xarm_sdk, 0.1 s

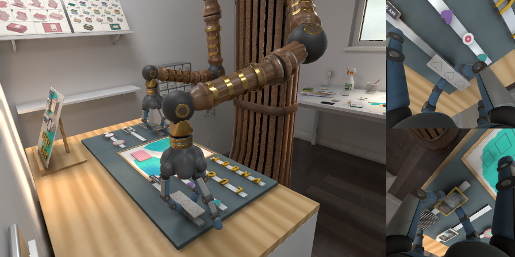R 479 -243 55, 0 0 -100, 100 0 0, 43, tips 0 -32 179, 135 0 167, 0 30 179, -134 0 167. L 734 388 59, 0 0 -100, -100 0 0, 35, tips 0 27 179, 135 0 167, 0 -27 179, -134 0 166. Base. Camera 1046 874 505, -55 -75 -36, -79 60 -6
right.set_servo_cartesian([478.6, -242.6, 54.7, -179.9, -0.1, 90.0])
right.set_gripper_position(187)
right.move_thumb(0.0, -32.1, 178.9)
right.move_index(134.7, 0.0, 166.7)
right.move_middle(0.0, 30.4, 178.9)
right.move_ring(-134.0, 0.0, 166.5)
left.set_servo_cartesian([734.3, 388.3, 59.3, 180.0, -0.2, -90.1])
left.set_gripper_position(150)
left.move_thumb(0.0, 26.7, 179.4)
left.move_index(134.6, 0.0, 166.6)
left.move_middle(-0.1, -27.5, 178.9)
left.move_ring(-134.4, 0.0, 166.4)
base.move(0.0, 0.0, 0.0)

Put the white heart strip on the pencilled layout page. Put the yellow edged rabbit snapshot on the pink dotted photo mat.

right.set_servo_cartesian([478.4, -242.6, 54.9, -179.9, -0.1, 90.0])
right.set_gripper_position(122)
right.move_thumb(0.0, -30.4, 178.0)
right.move_index(135.2, 0.0, 166.0)
right.move_middle(0.0, 27.5, 177.7)
right.move_ring(-134.1, 0.0, 166.4)
left.set_servo_cartesian([724.5, 367.4, 73.0, 179.9, -0.1, -90.0])
left.set_gripper_position(87)
left.move_thumb(0.0, 23.5, 178.1)
left.move_index(134.5, 0.0, 166.7)
left.move_middle(-0.1, -23.7, 177.2)
left.move_ring(-134.3, 0.0, 166.5)
base.move(0.0, 0.1, 0.0)
